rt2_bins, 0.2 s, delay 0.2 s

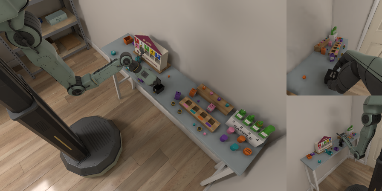R 581 -249 94, 50 1 -87, 2 -100 -1, 20, tips 20 29 148, 20 82 150, 8 54 76, -14 51 67. Base. Camera 72 -767 1008, 34 44 -83, 77 -63 -2

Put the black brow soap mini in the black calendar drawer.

0 128 126 125 127 129 129 244 128 128 128 128 128 128 128 128 128 128 128 128 128 128 128
